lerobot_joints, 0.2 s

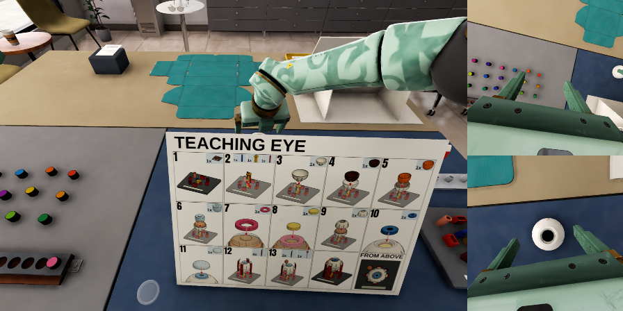R joints 116 4 -132 69 -92 54 -141, 659 -55 70, 36 3 -93, 16 -99 2, 108. L joints 138 72 -99 97 131 -113 62, 522 437 339, 42 1 -91, 0 -100 -2, 77. Torso joints 254. Base. Camera 181 3 487, 67 2 -74, 3 -100 0
{"right_j1.pos": 116.4, "right_j2.pos": 4.2, "right_j3.pos": -132.4, "right_j4.pos": 68.7, "right_j5.pos": -91.6, "right_j6.pos": 53.9, "right_j7.pos": -141.5, "right_grip.pos": 98, "left_j1.pos": 138.4, "left_j2.pos": 71.9, "left_j3.pos": -99.2, "left_j4.pos": 97.3, "left_j5.pos": 130.5, "left_j6.pos": -113.1, "left_j7.pos": 62.0, "left_grip.pos": 70, "t1.pos": 253.8, "forward.pos": 0.0, "left.pos": 0.0, "turn_left.pos": 0.0}

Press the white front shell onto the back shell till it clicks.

{"right_j1.pos": 110.8, "right_j2.pos": 5.2, "right_j3.pos": -129.6, "right_j4.pos": 66.8, "right_j5.pos": -98.1, "right_j6.pos": 54.0, "right_j7.pos": -140.1, "right_grip.pos": 98, "left_j1.pos": 138.4, "left_j2.pos": 72.0, "left_j3.pos": -99.2, "left_j4.pos": 97.3, "left_j5.pos": 130.4, "left_j6.pos": -113.1, "left_j7.pos": 61.9, "left_grip.pos": 70, "t1.pos": 254.2, "forward.pos": 0.1, "left.pos": 0.1, "turn_left.pos": 0.0}
